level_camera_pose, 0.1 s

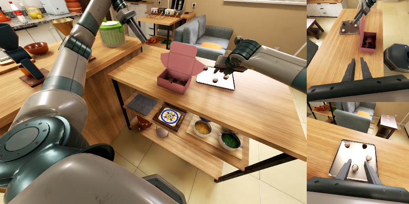R 401 362 571, 26 72 64, 93 -1 -37, 50. L -55 227 697, 60 79 -14, -23 0 -97, 20. Base. Camera 441, 0 74 67, 100 0 0
R600591393526572564593499463050 L486557424560579486477500403020 B500500500

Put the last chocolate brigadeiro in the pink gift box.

R611591407526568569594499465050
